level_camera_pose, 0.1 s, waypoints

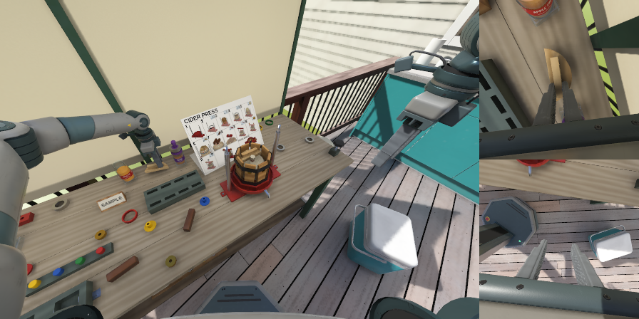R 373 291 288, 0 100 0, 86 0 51, 49. L -412 614 557, 0 100 0, -31 0 95, 13. Base. Head -1 46. Camera 666, 0 72 69, 100 0 0
R593573322500600500586500551049 L397653389500600500469500595013 B500500500 E500500

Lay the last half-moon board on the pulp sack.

R594573322500600500586500551049 L397641389500600500470500595000 E497499
